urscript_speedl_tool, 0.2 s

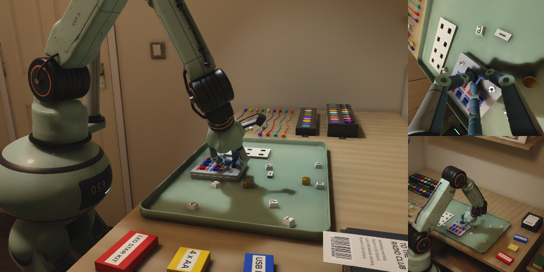R 67 306 848, 22 81 55, -29 59 -75, 12, tips 0 -12 145, 14 4 147, -15 4 147. Base. Camera 352, -1 27 96, 100 4 0

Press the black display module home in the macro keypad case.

speedl(in_tool([-0.003, 0.000, 0.005, 0.00, 0.00, 0.00]), a=5)
rq_move(254)
set_thumb([0.000, 0.000, 0.000])
set_index([0.000, 0.000, 0.000])
set_middle([0.000, 0.000, 0.000])
set_base([0.000, 0.000, 0.00])
